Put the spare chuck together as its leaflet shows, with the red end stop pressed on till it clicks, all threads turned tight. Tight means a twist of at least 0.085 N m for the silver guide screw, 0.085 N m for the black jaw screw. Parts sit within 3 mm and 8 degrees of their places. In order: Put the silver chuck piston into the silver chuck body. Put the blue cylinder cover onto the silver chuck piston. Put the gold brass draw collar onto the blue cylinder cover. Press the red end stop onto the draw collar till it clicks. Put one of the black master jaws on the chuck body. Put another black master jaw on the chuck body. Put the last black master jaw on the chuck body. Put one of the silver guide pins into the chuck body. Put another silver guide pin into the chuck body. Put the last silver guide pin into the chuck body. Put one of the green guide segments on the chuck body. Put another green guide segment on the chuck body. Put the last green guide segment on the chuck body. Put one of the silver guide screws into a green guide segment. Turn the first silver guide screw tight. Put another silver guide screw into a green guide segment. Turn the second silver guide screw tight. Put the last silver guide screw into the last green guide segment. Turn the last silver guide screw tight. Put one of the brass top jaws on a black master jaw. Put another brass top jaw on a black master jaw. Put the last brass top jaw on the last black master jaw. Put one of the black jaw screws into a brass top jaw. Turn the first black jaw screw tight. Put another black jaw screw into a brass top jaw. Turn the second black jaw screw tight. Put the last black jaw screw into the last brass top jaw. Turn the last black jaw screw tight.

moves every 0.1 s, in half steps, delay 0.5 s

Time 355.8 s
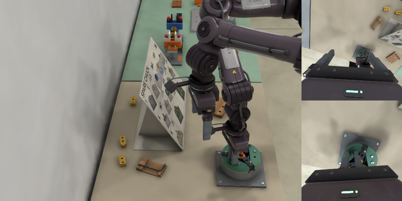C538 R556773513500600501456500590015e544656568 L525704482500600500483500599110e581620435

R502500501500396500500e500504500
R502500501500396500500e500502500
R502498501500394500500e499496502
R503498502500394500500e500494496
R502498501500402500485e500502500
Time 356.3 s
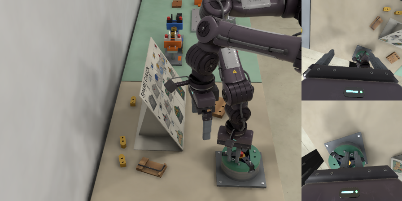C538 R557772513500600500402500520015e545655568 L525704482500600500483500599110e581620435

R502500501500438500500
R502498501500478500500
R502498501500496500500
hold
hold
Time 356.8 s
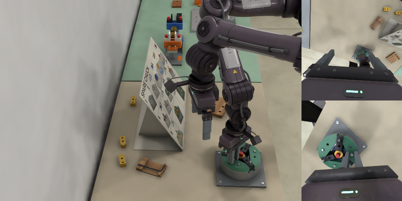C538 R557773513500600500431500427015e545655567 L525704482500600500483500599110e581619435

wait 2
R502498501500544500500
R502498501500588500500
R502498501500600500500
R502498501500602500500
R502498501500602500500
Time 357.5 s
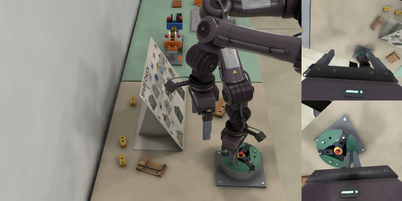C538 R556773513500600500446500416008e545655568 L525704482500600500483500599110e581620435

R502498501500602500500
R502498501500602500500
R502498501499602502500
R502498501499602502500
R502498501500602500500
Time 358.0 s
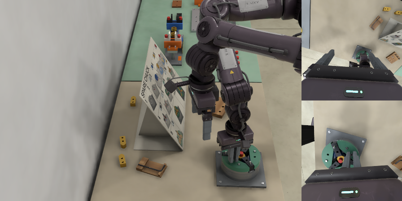C538 R557773513500600500400500493008e544664574 L525704482500600500483500599110e581620435

R502498501500604500500
R502498501500602500500
R502498501500602500500e502506501
R502498501500604500500e499498497
R502498501500602500500e502506501
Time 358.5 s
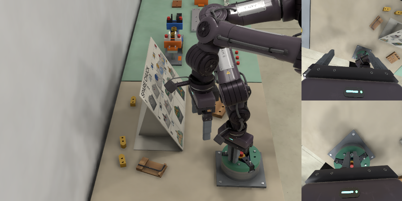C538 R556773513500600500440500580008e546673578 L525704482500600500483500599110e581620435

R502498501500602500500e501502498
R502498501500602500500e499498497
R502500501500602500500e499498497
R502500501500602500500
R502500501500602500500e499498497
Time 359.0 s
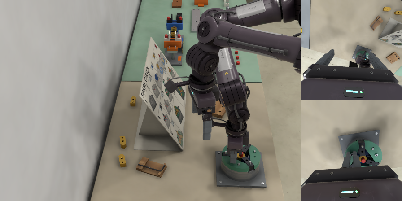C538 R557773513500600500534500594008e547677580 L525704482500600500483500599110e581620435

R502500501500602500500
R502500501500602500500e499494494
R502500501500604500500
R502500501500604500500e500500496
R502500501500602500500e499498497
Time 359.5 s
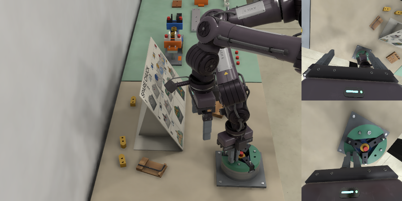C538 R557773513500600500597500523008e546677580 L525704482500600500483500599110e581620435

R502500501500594500510
R502500501500560500507
R502500501500524500500
hold
hold
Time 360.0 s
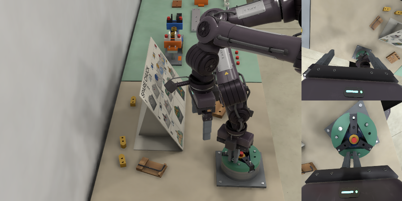C538 R557773513500600500572500431008e547677580 L525704482500600500483500599110e581620435

R502496501
R502496501500492500500
R503496499500456500500e495484492
R504498500500416500500
R502498501500398500500
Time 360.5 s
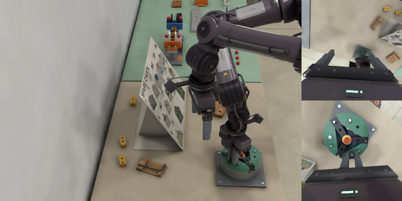C538 R556773513500600500550500414015e547679581 L525704482500600500483500599110e581620435

R502498501500396500500e493468486
R502498501500396500500
R502498501500396500500
R504500500500396500500e496472483
R503498499500396500500
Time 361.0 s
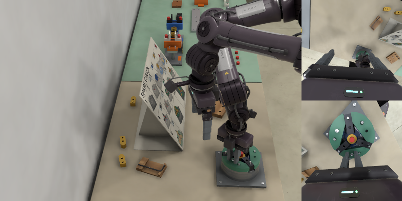C538 R556773513500600500588500452015e546675579 L525704482500600500483500599110e581620435

R502498501500396500500
R502498501500396500500e498468480
R502498501500396500500
R502498501500396500500e500464478
R502500501498396499500
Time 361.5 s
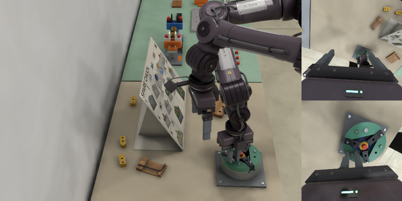C538 R557773513500600500592500539015e545668576 L525704482500600500483500599110e581620435

R502498501498396499500e502482485
R502498501499396502500e502490489
R503498502500396500500e500500496
R502498501500398500500e499498502
R502500501500398500500e499498502
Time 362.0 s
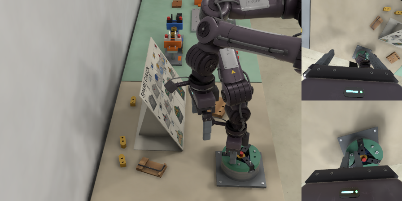C538 R556773513500600501516499599015e544659570 L525704482500600500483500599110e581620435

R502500501500396500500e500504500
R502498501500396500500e500500500
R502498501500396500500e500502500
R502498501500396500500e500502500
R502500501498396499500e500498500
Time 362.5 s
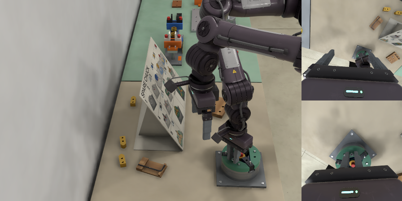C538 R557773513500600501419500559015e545655568 L525704482500600500483500599110e581619435

R502500501498396499500e500498500
R502498501500396500500e500496496
R503498502500402500485e500504500
R502500501500438500500e500512504
R502500501500476500500
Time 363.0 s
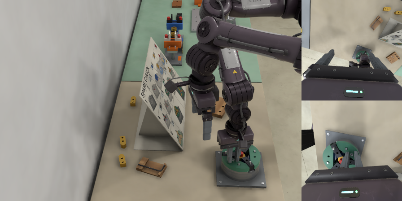C538 R556773513500600500407500463015e545655568 L525704482500600500483500599110e581620435

hold
hold
hold
hold
hold
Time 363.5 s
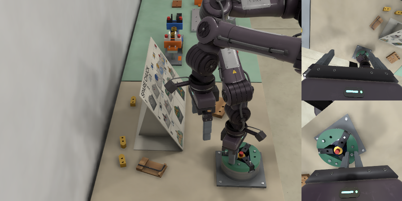C538 R556773513500600500452500412013e545656568 L525704482500600500483500599110e582620435

hold
R502500501500546500500
R502500501500590500500
R502500501500602500500
R502500501500604500500
R502500501499604502500
R502500501499604502500
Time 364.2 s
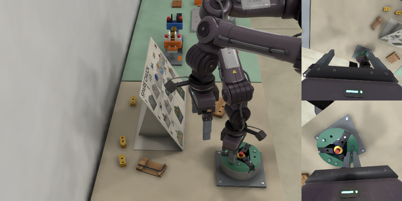C538 R556773513500600500440500420008e544657569 L525704482500600500483500599110e582620435

R502500501500604500500
R502500501500604500500
R502500501500604500500
R502500501500604500500
R502500501500604500500e506524509
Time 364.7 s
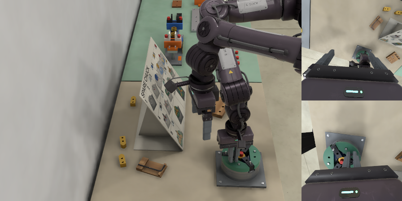C538 R556773513500600500400500507008e544667576 L525704482500600500483500599110e582620435

R502500501500604500500
R502500501500604500500e503512502
R502500501500604500500e501504498
R502500501500604500500e499498497
R502500501500604500500e499498497
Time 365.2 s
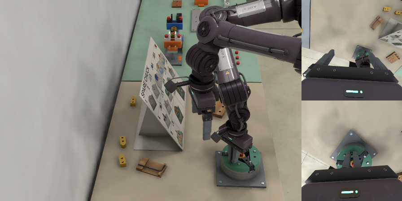C538 R557773513500600500445500583008e546674579 L525704482500600500483500599110e582620435

R502500501500604500500e501504498
R502500501500604500500e501502498
R502500501500604500500e501502498
R502500501500604500500e499498497
R502500501500604500500e499500497
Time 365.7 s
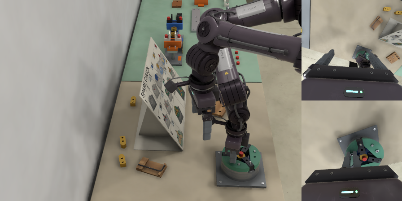C538 R557773513500600500550500587008e546676580 L525704482500600500483500599110e581620435

R502500501500604500500e499498497
R502500501500604500500
R502500501500604500500e500502500
R502500501500606500500e500500500
R502500501500598500510
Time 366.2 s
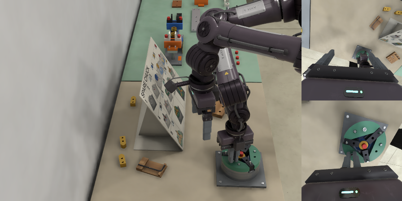C538 R557773513500600500600500504008e546676580 L525704482500600500483500599110e581620435

R502500501500562500507
R502500501500522500500
hold
hold
R502500501500500500500
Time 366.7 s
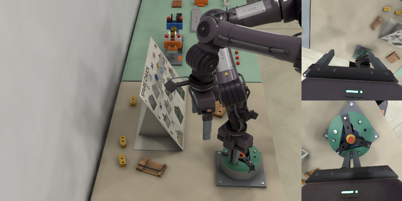C538 R556773513500600500565500424008e547677580 L525704482500600500483500599110e581620435

R502496501500494500500
R504496500500456500500
R504498500500414500500e492474490
R502498501500398500500
R500498500500396500500
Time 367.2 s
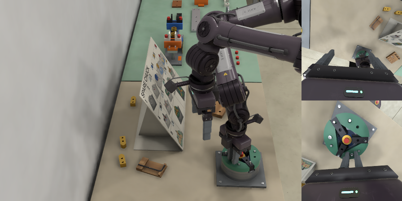C538 R556773513500600500550500413015e547679581 L525704482500600500483500599110e581620435

R502500501500396500500e493470488
R502498501500398500500
R503498499500396500500
R504498500500396500500e496470483
R502498501500396500500
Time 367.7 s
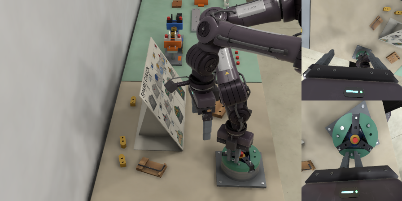C538 R556773513500600501595500470015e546674579 L525704482500600500483500599110e581620435

R502498501500396500500e497464482
R502498501498398499500
R502498501500396500500
R502500501500396500500e502470475
R502500501500396500500
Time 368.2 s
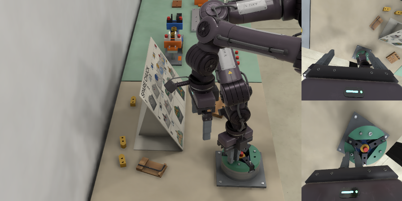C538 R557773513500600501576500565015e544665574 L525704482500600500483500599110e581620435

R502498501500396500500e501486491
R503498499498398499500e500500500
R502498501498398499500e500498500
R501498503500396500500e500504500
R503500502500396500500e500502500
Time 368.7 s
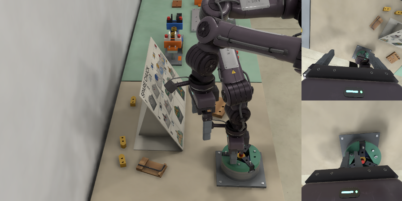C538 R556773513500600501486499599015e544656568 L525704482500600500483500599110e581620435

R503500502500396500500e500504500
R502498501500396500500e500504500
R502498501500396500500e500494496
R502498501498396499500e500498500
R502498501498396499500e500498500
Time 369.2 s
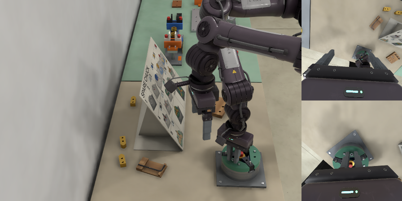C538 R557773513500600500409500542015e545656568 L525704482500600500483500599110e581620435

R502500501500396500500e499500502
R502500501499404502500
R502500501500442500500
R502500501500480500485
R503500499500494500500
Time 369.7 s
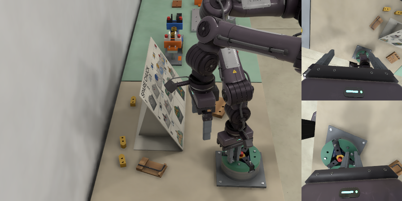C538 R556773513500600500411501454015e545655568 L525704482500600500483500599110e581620435

hold
R502500501
hold
hold
hold
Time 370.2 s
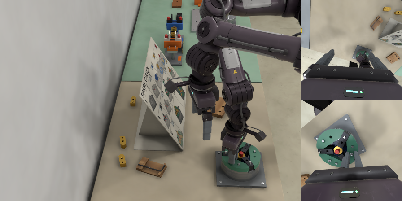C538 R557773513500600500451500413015e545653566 L525704482500600500483500599110e581619435

hold
R502500501500544500500
R502500501500588500500
R502500501500602500500
R502500501499604502500
R502500501499604502500
R502500501500604500500
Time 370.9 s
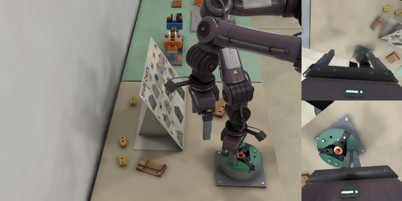C538 R557773513500600500451500413008e545653566 L525704482500600500483500599110e581619435

R502500501500604500500
R502500501500602500500
R502500501500602500500
R503500502500604500500
R503500502500604500500e505526508
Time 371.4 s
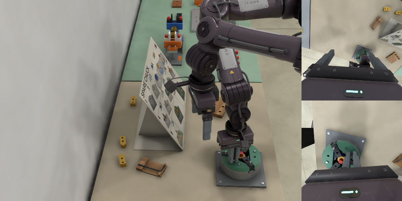C538 R556773513500600500401500488008e544662573 L525704482500600500483500599110e581619435

R503500502500602500500
R503500502500604500500
R503500502500604500500e506522506
R502500501500604500500e501504498
R502500501500602500500e499498497
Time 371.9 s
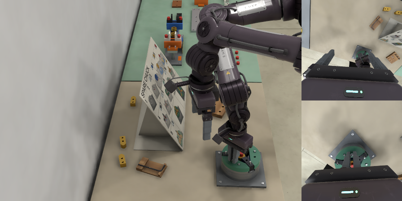C538 R556773513500600500445500583008e546673578 L525704482500600500483500599110e581620435

R502500501500602500500e499498497
R503502499500604500500
R503502499500604500500e500502500
R503502499500604500500e499498497
R503502499500604500500e499498497
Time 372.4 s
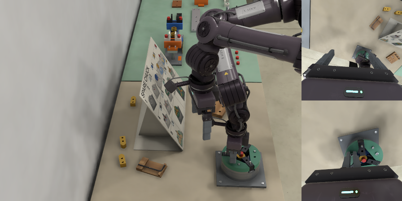C538 R556773513500600500540500592008e547677580 L525704482500600500483500599110e581620435

R502502501500602500500e500502500
R502502501500602500500e500502500
R502502501500604500500e500500500
R502502501500604500500
R502502501500596500510
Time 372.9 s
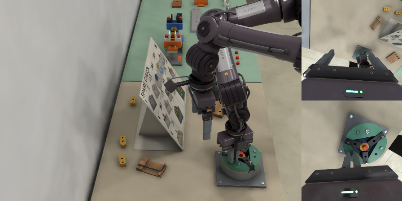C538 R556773513500600500599500515008e547677580 L525704482500600500483500599110e581620435

R500502500500562500507
R500502500500524500500
hold
R500500500499500502500
R502498501
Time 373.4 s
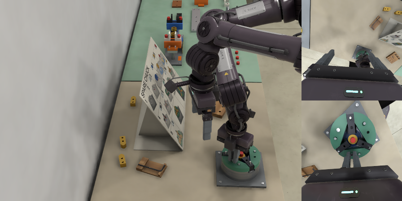C538 R557773513500600500567500426008e547680581 L525704482500600500483500599110e581620435

R503496502500492500500
R503496502500454500500e490468489
R503496499500416500500e485448479
R501496498500400500500
R503498499500396500500
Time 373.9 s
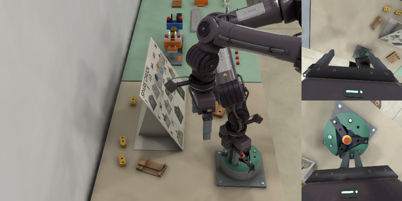C538 R556773513500600500551500414015e548681581 L525704482500600500483500599110e581620435

R503500502500396500500
R502500501500396500500
R502498501500396500500
R502498501500396500500
R502498501500396500500e497468482
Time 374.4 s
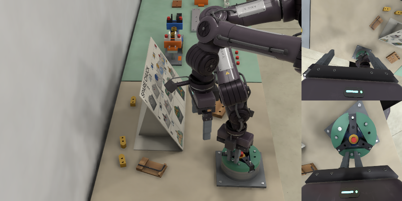C538 R556773513500600500592500462015e545672578 L525704482500600500483500599110e581620435

R502498501500396500500
R502498501500396500500
R503500499500396500500e500466478
R502498501498396499500
R502498501500396500500
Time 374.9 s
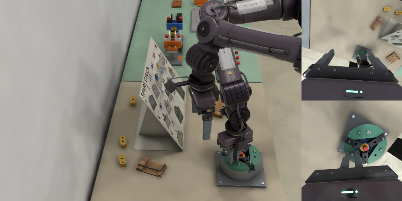C538 R557773513500600500581500558015e544664574 L525704482500600500483500599110e581620435

R502498501500398500500e501490491
R503498502500396500500e500502500
R501500503500396500500e498506506
R502500501500396500500e498508506
R502498501498396499500e500498500
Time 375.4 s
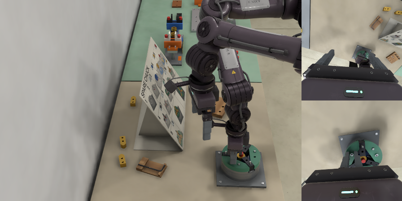C538 R556773513500600500494500600015e545655568 L525704482500600500483500599110e582620435

R504500500498396499500e500500500
R503498499500396500500e500500496
R502498501500396500500e500500500
R502498501500396500500e500504500
R503500502500396500500e500498496
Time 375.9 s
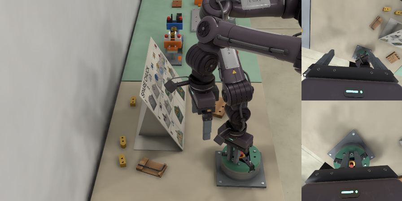C538 R556773513500600501413500549015e544656568 L525704482500600500483500599110e581620435

R502498501500396500500e499498502
R502500501500404500500
R502502501500442500500
R502500501500480500485
R502500501500494500500
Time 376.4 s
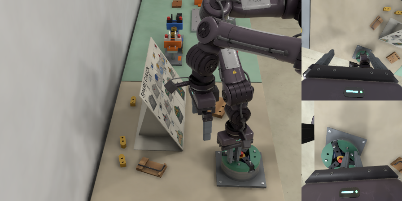C538 R557773513500600501412500452015e545655568 L525704482500600500483500599110e581620435

hold
hold
hold
hold
R502500501
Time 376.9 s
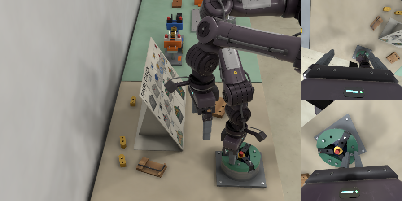C538 R557773513500600501452501412015e545654566 L525704482500600500483500599110e581620435

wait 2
R502500501500544500500
R502500501500588500500
R502500501499602502500
R502500501499604502500
R502500501500606500500
R502500501500604500500
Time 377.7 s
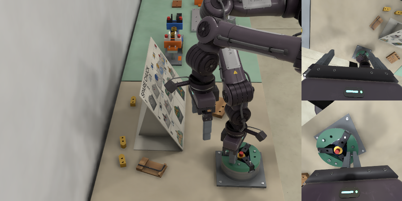C538 R557773513500600501449501414008e545654566 L525704482500600500483500599110e581620435

R502500501499604502500
R502500501499604502500
R502500501500604500500
R502500501500604500500
R502500501500604500500
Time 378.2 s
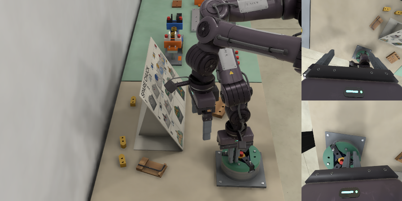C538 R556773513500600501400500496008e544663573 L525704482500600500483500599110e581620435

R502500501500604500500e504522512
R502500501499604502500
R502500501499604502500e502508504
R502500501500604500500
R502500501500604500500e500502500
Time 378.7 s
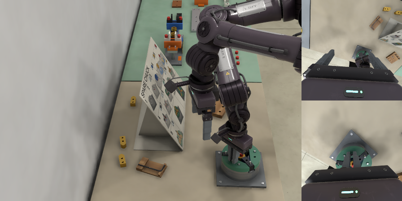C538 R556773513500600501452500588008e546674579 L525704482500600500483500599110e581620435

R502500501500604500500e499500497
R502500501500604500500e499498497
R502500501500604500500e500500496
R502500501500604500500e502506501
R502500501500604500500e501504498
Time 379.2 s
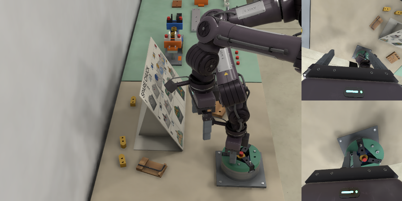C538 R556773513500600500539500592008e547677580 L525704482500600500483500599110e581620435

R502500501500604500500e499498497
R502500501500604500500e499496497
R502500501500604500500e501502498
R502500501500604500500e499500497
R502500501500596500510
